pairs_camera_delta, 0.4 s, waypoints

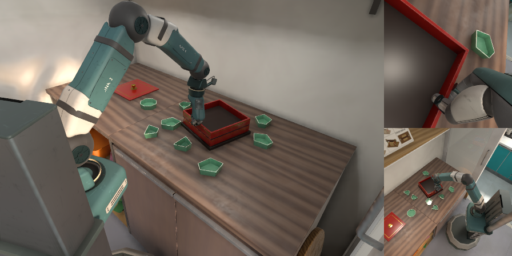R 3 -29 1054, -29 43 85, 20 90 -39, 0, tips 39 55 116, 21 57 126, 5 40 64. Base. Camera 640, 1 -83 -56

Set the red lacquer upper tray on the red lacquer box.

position x=-1 y=-1 z=+1 rotation rx=-0.1 ry=-0.1 rz=+0.1 thumb thumb_x=+7 thumb_y=-10 thumb_z=+3 index index_x=+0 index_y=+0 index_z=+0 middle middle_x=+0 middle_y=+0 middle_z=+0
